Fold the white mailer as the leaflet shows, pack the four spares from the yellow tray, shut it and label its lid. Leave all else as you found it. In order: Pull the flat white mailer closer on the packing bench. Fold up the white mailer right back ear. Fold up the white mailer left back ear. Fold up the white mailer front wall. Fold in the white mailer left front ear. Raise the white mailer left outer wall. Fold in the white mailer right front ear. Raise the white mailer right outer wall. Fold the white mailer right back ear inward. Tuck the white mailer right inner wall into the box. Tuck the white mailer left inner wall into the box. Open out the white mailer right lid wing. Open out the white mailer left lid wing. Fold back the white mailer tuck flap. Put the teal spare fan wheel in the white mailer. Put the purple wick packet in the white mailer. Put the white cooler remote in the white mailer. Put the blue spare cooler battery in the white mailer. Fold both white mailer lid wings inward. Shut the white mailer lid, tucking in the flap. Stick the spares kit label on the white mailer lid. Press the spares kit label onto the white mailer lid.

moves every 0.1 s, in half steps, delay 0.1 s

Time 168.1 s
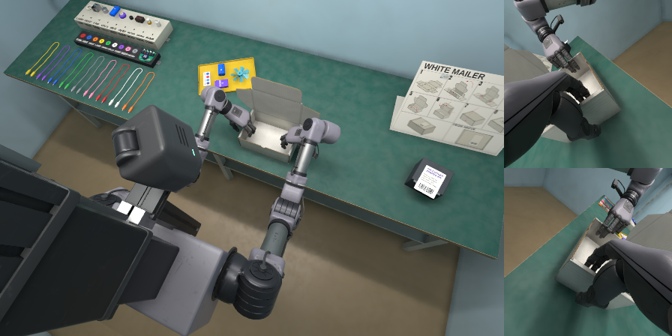C567 R517762379493600503410492542050t515515625i523579625m505579626r489540566l473538559e505730302 L464762402509599496410510542050t515486624i523421626m505420625r489460569l473462559e414728343

R504430509501510504500 L516432502498492498500r500500497
R511430507502518502500 L536440488497488493500
R516444502500526502500r500500499 L560458471494486488500
R519458496500532502500 L578478456493484484500
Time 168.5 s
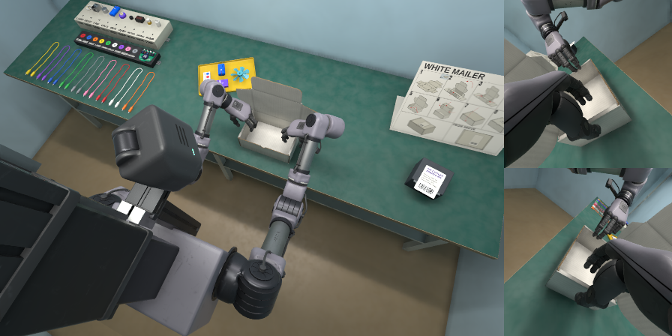C567 R518749380491599505413490548050t515514625i523579625m505579626r489540567l473538559e508728303 L468750402511599496408512537050t515486624i523421626m505420625r489459567l473462559e417726343

R526466496502536500500 L580498455495486485500
R537470492504536501500 L565524459496488489500
R552472489505536503500 L545550473498490491500
R569476485507536506500 L524578487
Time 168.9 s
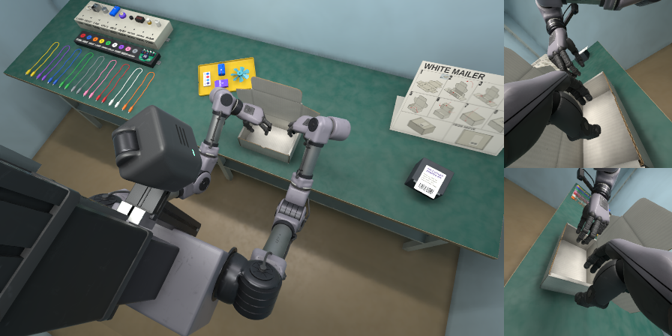C567 R524741379492599508427489568050t515514625i523579625m505579626r489540566l473538559e510730300 L484749393521598494406522526050t515486624i523421626m505420625r489459566l473462559e424729334

R580478482509536506500 L505588497
R586478481511536507500 L496582501502500502500
R586480481511534507500 L493568503503500505500
R586480483511534507500 L491556502503500507500
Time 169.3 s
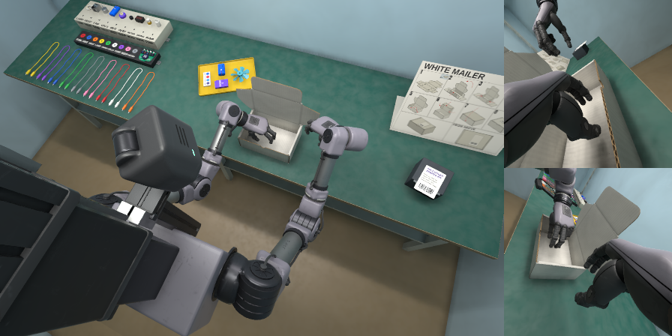C567 R540736376491598516448482583050t515515625i523579625m505579626r489540566l473538559e522732290 L487766392523597494406523524050t515486624i523421626m505420625r489459566l473462559e423733330

R575486495509532506500 L491540504503500507500
R555494521505530507500 L494528501
R530508548500524508500 Lt498506501
R502518572496518509500 Lt498509502
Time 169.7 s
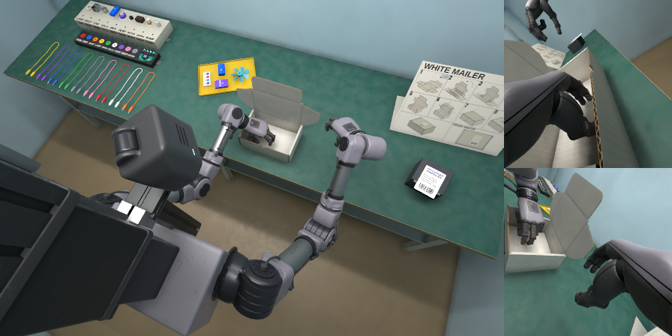C567 R555733376491597524470475592050t515514625i523579625m505579626r489540566l473538559e531730284 L486771393518598496405519524043t517479623i523421626m505420625r489459566l473462559e423732330

R472524576494512509500 Lt498511502
R440526566496506507500 Lt498512502
R435522542497502505500 Lt497514501
R459514517 Lt496515501
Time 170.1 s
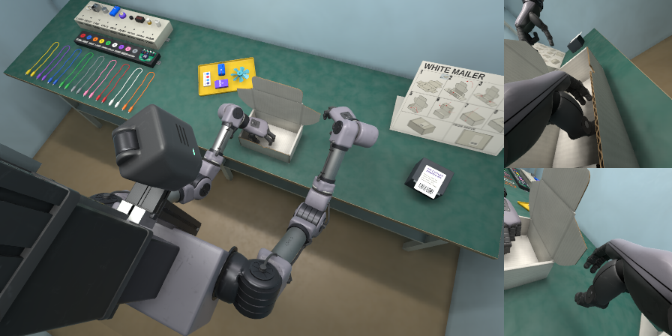C567 R551737391486596522480475595050t515514625i523579625m505579626r489540566l473538559e523727296 L486771394518598496405518524043t517479624i523421626m505420625r489459566l473462559e424732330

Lt496516501
Lt496518501
Lt496518501
R497502497 L494524492t496519501
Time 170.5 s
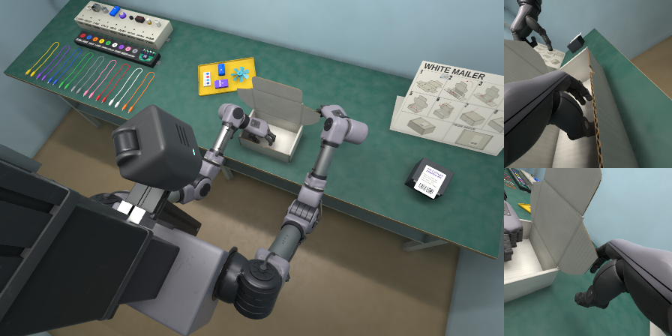C567 R546738394485597521481476595050t515514625i523579625m505579626r489540566l473538559e519727298 L486771393518598496405518524044t516480624i523421626m505420625r489459566l473462559e424732330

Lt496520501
R497502495 Lt496520500
R497502495 Lt496521500
hold
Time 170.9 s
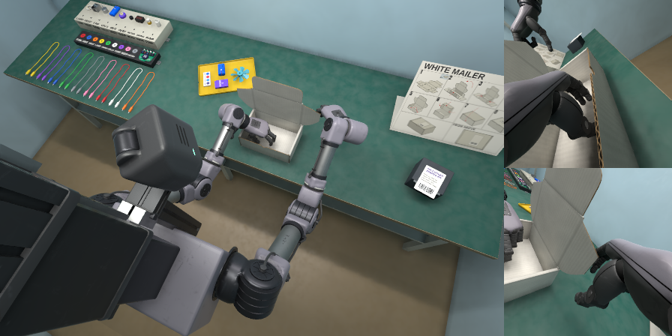C567 R546738394485597521481476595050t515514625i523579625m505579626r489540566l473538559e519728298 L486771393518598496405518524046t516482624i523421626m505420625r489459566l473462559e424732330

R497502497 Lt496522499
hold
R495502495502498500500 Lt496523499
R482506471506494508500
R467508445511488515500
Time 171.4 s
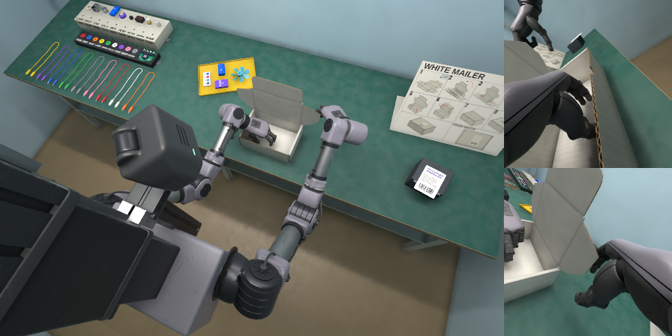C567 R545738393484596522480475595050t515515625i523579625m505579626r489540566l473538559e519728298 L487771393518598496405518524047t516483624i523421626m505420625r489459566l473462559e424732330

R448512439516484520500 Lt495523499
R435512454517480522500
R423512476519478523500
R422510499517480522500
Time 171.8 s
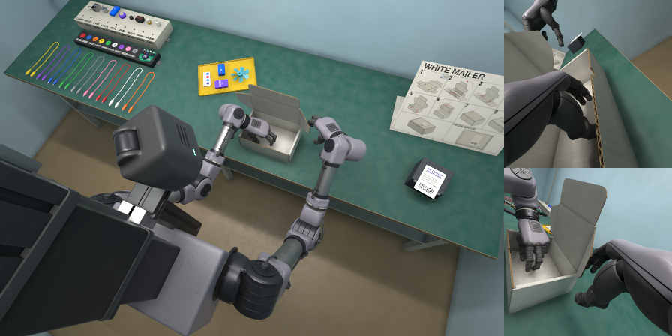C567 R535740383469590530473461588050t515515625i523579625m505579626r489540566l473538559e520737284 L487771393518598496405518524048t515484624i523421626m505420625r489459566l473462559e424732330

R426510518515488522500 L485526494t496521498
R432510529516500520500 L484526490
R443510534514514518500i500502501 L482526488
R454510532513522513500 L483526486t498518499
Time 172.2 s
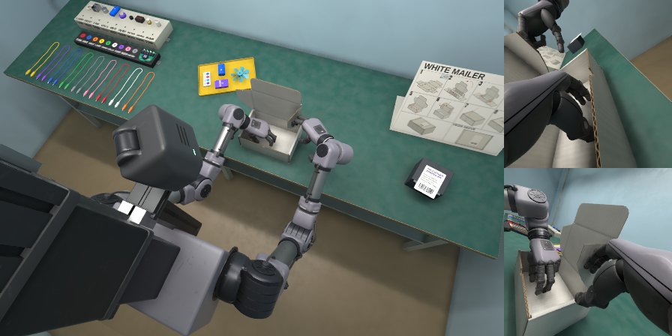C567 R520741387455580539476447581049t515515625i523579625m505578625r489540566l473538559e514741282 L486771392518598497405518524051t513487623i523421626m505420625r489459566l473462559e424733330

R486506509505510503500 Lt500515499
R519500480495490495500i500499500m500502500 Lt503512500
R547490464488482489500 L495524493t504509500
R558484462487486487500i500500499 Lt505506501
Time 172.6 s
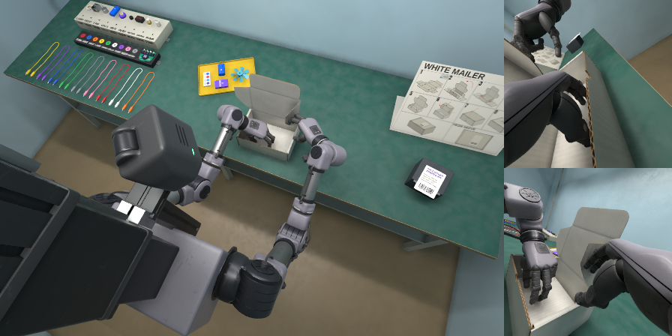C567 R519741388454579541478446581050t515514625i523579626m505579625r489540566l473538559e510743282 L485771392517598497405517525055t510491622i523421626m505420625r489460566l473462559e424733329

R563480465487496485500 Lt506502501
R569478467487502487500 L494524492t506500501
R551482477490504490500 Lt506500501
Lt506500501
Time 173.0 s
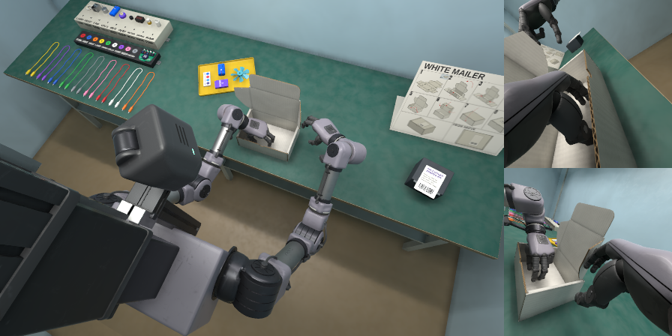C567 R533737381462587532471456585050t515514625i523579625m505580625r489540566l473538559e523738281 L485771393517599497405517525053t513489622i523421626m505420625r489460566l473462559e424733329

R499502496 Lt505499501
Lt505499501
Lt505499502
hold
